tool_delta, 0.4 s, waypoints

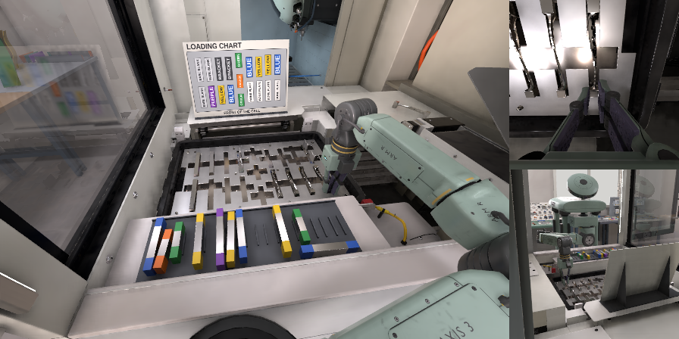R 236 463 446, 0 100 1, 99 0 12, 13. Base. Head -8 41. Camera 542, 0 66 75, 100 0 0

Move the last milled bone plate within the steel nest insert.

R500500500500500500511 B500500499 E503499
